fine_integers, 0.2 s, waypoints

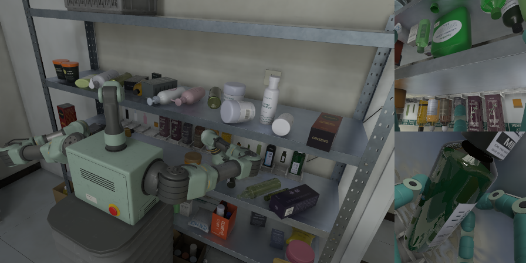R 555 -238 1009, 18 -46 -87, -32 81 -49, 48, tips 0 -47 146, 13 20 141, -14 20 142. L 326 395 1026, 46 -25 -85, 2 96 -27, 142, tips 0 82 147, 71 -41 147, -71 -41 147. Base. Camera -475 -539 1766, 81 39 -44, 46 -89 5
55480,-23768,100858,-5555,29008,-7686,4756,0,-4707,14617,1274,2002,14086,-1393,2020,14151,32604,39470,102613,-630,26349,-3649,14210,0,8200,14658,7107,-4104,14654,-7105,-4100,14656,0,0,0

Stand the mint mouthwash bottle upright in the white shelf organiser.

55585,-23881,101008,-5681,28933,-7784,3235,0,-1057,13468,-133,-100,12978,108,-85,12950,32593,39465,102622,-631,26346,-3654,14210,0,8202,14656,7109,-4105,14653,-7109,-4102,14653,4,16,0
